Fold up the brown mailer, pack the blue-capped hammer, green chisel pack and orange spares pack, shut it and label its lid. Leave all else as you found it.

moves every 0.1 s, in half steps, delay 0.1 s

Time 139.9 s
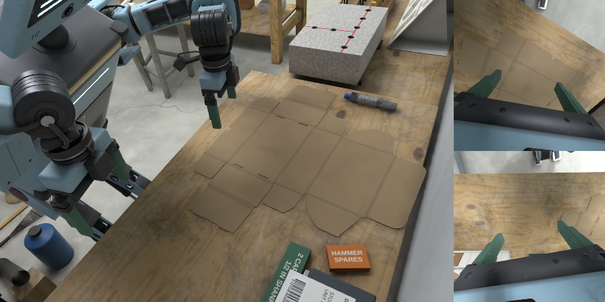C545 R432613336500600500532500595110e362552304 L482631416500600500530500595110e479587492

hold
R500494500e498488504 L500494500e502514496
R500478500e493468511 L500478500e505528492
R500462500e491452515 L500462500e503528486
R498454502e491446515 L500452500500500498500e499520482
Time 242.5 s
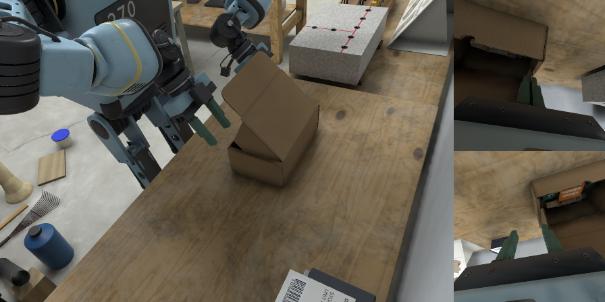C545 R480620384543588479550496586048e420538337 L519638440561571464550501587002e527572519

R542400521505498518500e520420530
R554420558501500512517e562438551
R555452589498500506500e591460567
R550482606496500500515e602482578
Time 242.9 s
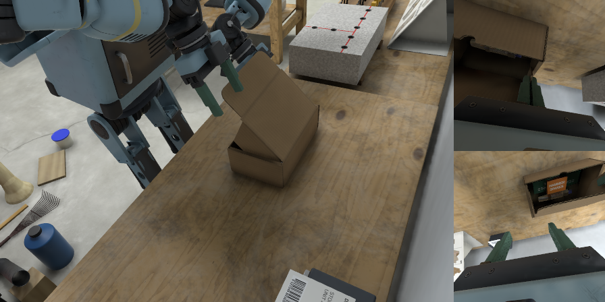C545 R491603395534592481550500587078e431524346 L520638440561571464550501586002e527572518

R532512605496500496500e594502576
R515530591498500496500e575514566 L500502500500500502528
R504524552
hold
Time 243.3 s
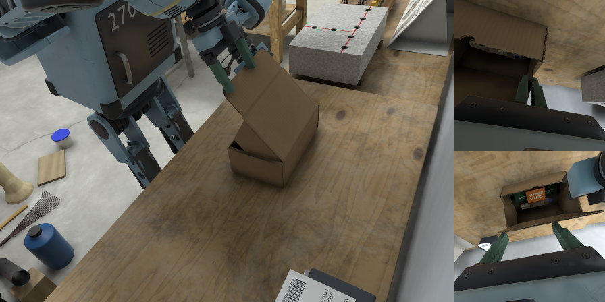C545 R495607413536591479550500587090e445525358 L520638440561571464550501587015e527572518

R498504500
L496494502498500500511
L480466523498500504500
L470442546497500510509
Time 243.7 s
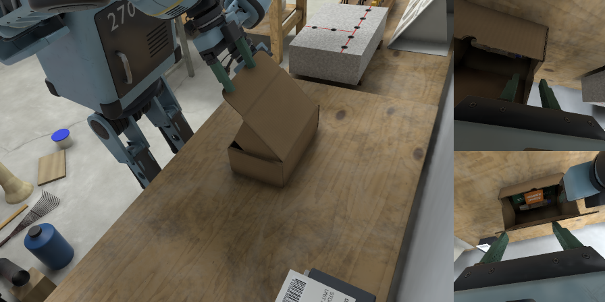C545 R495607414536591479550500587090e447526360 L518635442560571464550502587041e527571520

L503452564496504526500
R498502502 L545476570497506540509e494436648
R483522511 L571488546500506546500e489432619
R466546521502500502500 L581494514505508544505e491442561
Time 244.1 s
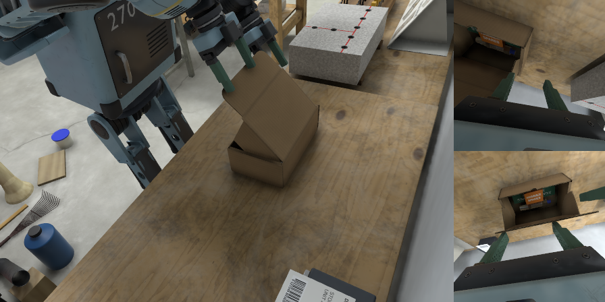C545 R493609415536591479550500587090e447527360 L524628454539584461550517585060e527559545

R458562521502500504500 L584496477509508537500e504456494
R460570519504500506500 L581498444516506529506
R467574517503500508500 L572504427522506524500
R475574514505500508500e519550512 L564508425522506522500
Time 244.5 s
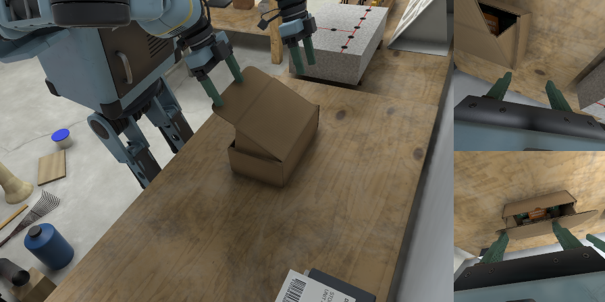C545 R485624419532593481550500587090e452537363 L542628445516594469550519585071e529552534

R481576511505500508500e513550507 L541516419523504518508
R485580509505500510500e510556505 L509526408523504510500
R492584503507500511500e506560502 L482534402524502504509
R498586500509500513500e504558500 L463540405524500500500
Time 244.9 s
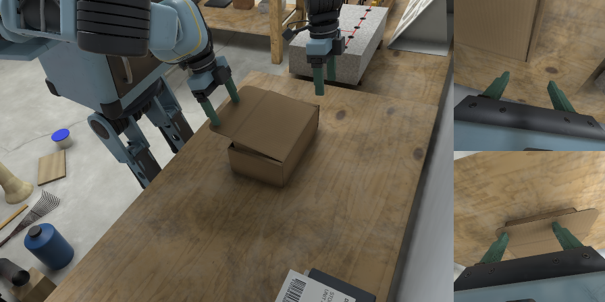C545 R482641421526596485550500587090e455548364 L546633425506599485551510586088e528555505

R500566498507500511500e502544502 L462556423520500498500
R500530500 L474582448512500499500
R496512502 L486576473506500498500
R498506502 L495540492
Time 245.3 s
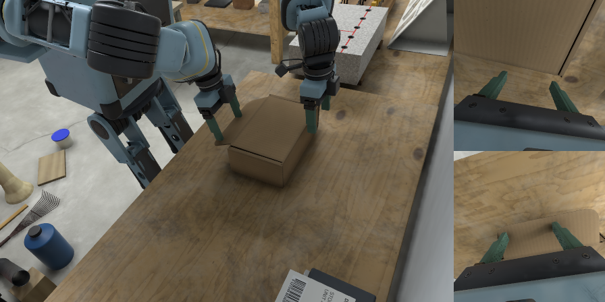C545 R482649421521597487550501587090e455554364 L540647413507600496551500586088e519565485

L502508500498500498503
L502500502
L500500500500500500500
L500500500
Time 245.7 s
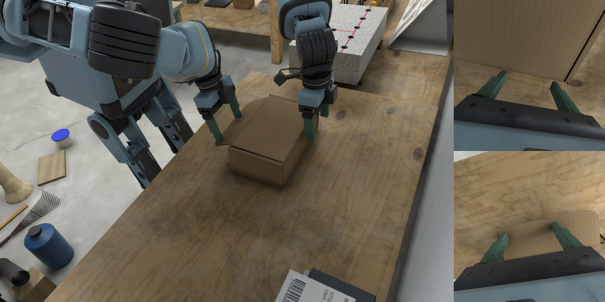C545 R482649421521597487550501587090e455554364 L540648413507600496551500586091e519566485

hold
hold
hold
R500518504504502504500 L496502506
R501538508506502506500 L489502511
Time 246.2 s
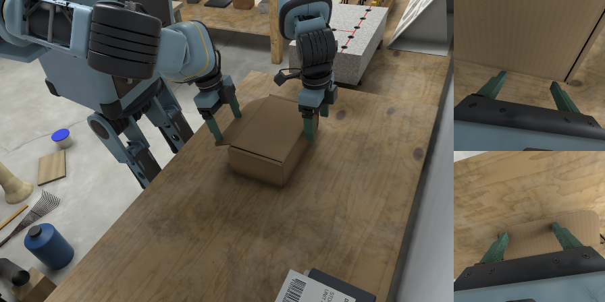C545 R482650421521597487550501587090e455554364 L540648413507600496551500586091e519566485

R500552506 L491502511
R500554502502502502500 L496500506
R510542495
R521526486
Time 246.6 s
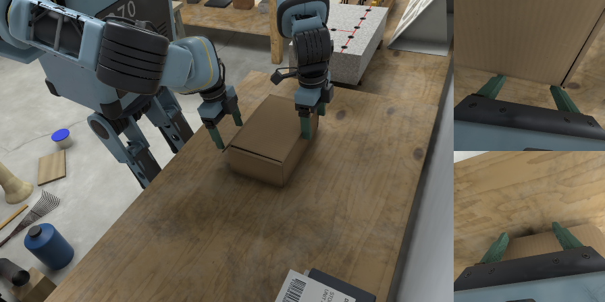C545 R482661422517598489551500586090e455563366 L538649415507600495551500586091e521565487

R523500484e500490498 L498500500500500500500
R521480486e500476496
R523460486500502500500e497466492
R519446487502502502500e495458486
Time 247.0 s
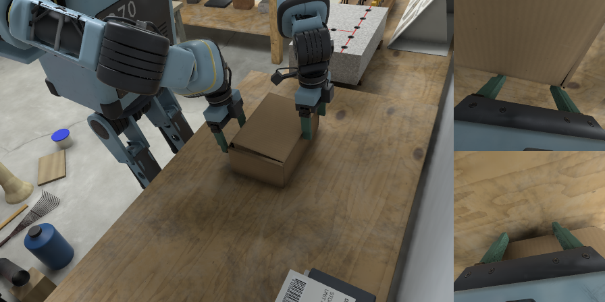C545 R485658420517598490550500587090e455559365 L539649415508600495550500586091e521565487

R517436489504502504500e493452485
R513434493504502506500
R513434493504502506500
R513442493506500506500
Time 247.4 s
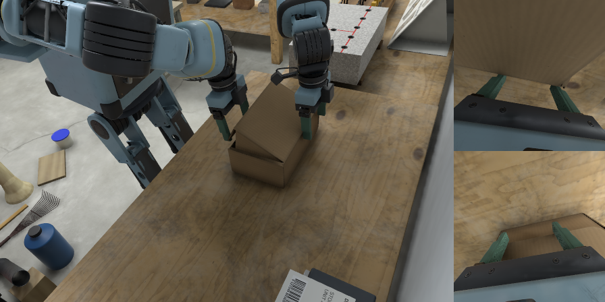C545 R488645419512599492550501586090e453550362 L539649415508600495550500586091e521565487

R517458489504500504500
R523474486502502502500
R529488482502502504500
R534494481 L496492500500500502495
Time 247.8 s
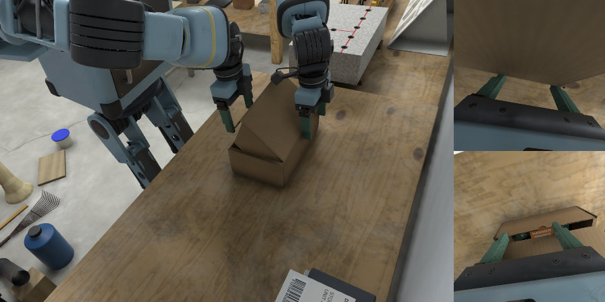C545 R492639416508600495550500586090e452547360 L539649415508600495550500586091e521565487

R523498488 L496452502e509466509
R508496495500502500500 L496408506500502502475e518440522
Re500492502 L490408519498502506500e521444540
L480438530495500514472e522466552
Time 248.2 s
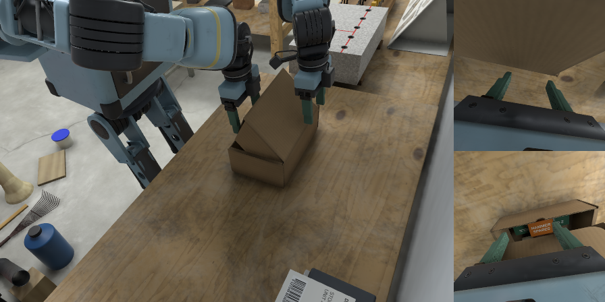C545 R494639415507600495551500586090e452547360 L537634416506600494551502586065e524556492

L477454534493500515500e520476556
R502502500 L473466536493502513479
L465484537495502512500
L457508539495500510500
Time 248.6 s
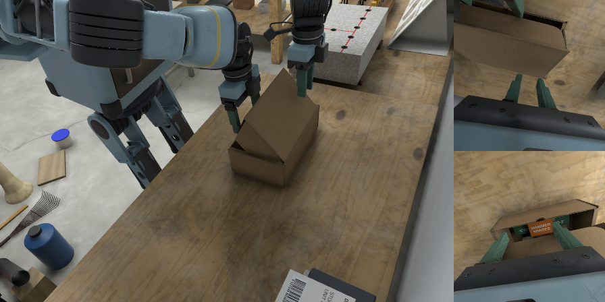C545 R495639414507600495551501586090e452547361 L532626423497599489551511586031e527552501

L466528527498500506500
L483538515
R500498500 L489546507
R498496502 L494542504
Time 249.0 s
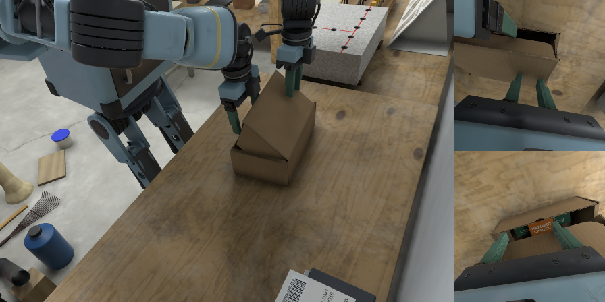C545 R494639415507600495551501586090e452547361 L526633428493599488551514585030e528556508

R494500504 L498528502
R486498503500500498494 L498518500
R451494488 L500514500
R421488464500502500483 L500510498e500498494
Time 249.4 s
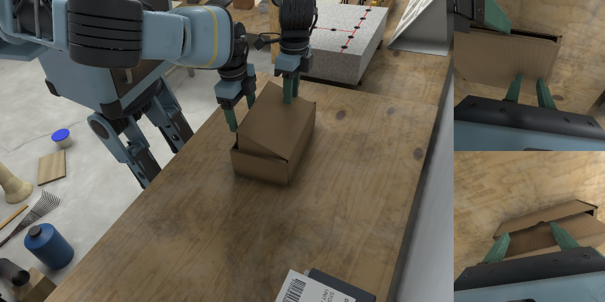C545 R489639414508600495550500586084e450546358 L525637429493599488551514585030e528558507

R423484432e433474435 L491518493506500496500
R441482405500500500480e415472427 L481526486511500493500
R450482392e401474428 L479528484511500493500
R454486398e399490436 L481526488508500495500
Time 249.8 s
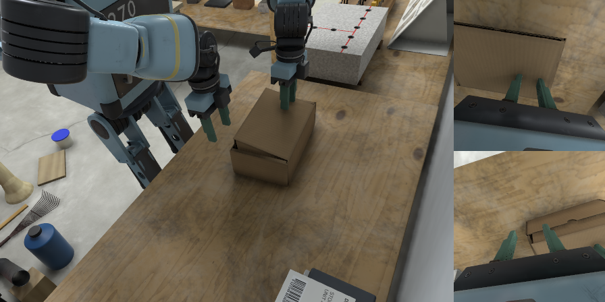C545 R476635399508600495551500586050e438542347 L522640427496600494551507586031e527557503

R473488438e433500461 L485524493508500495500
R490496479e477502486 L486524495506500496500
L490518495504500498500
R504500502500500500500
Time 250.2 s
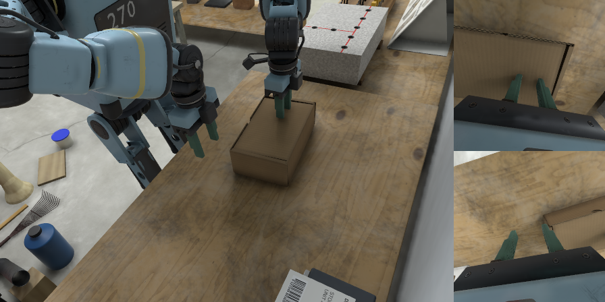C545 R471633388507600495551500586050e424541338 L520644426501600500551500586031e525559496

hold
hold
hold
hold
R500498476484482501500 L514466503500492502504
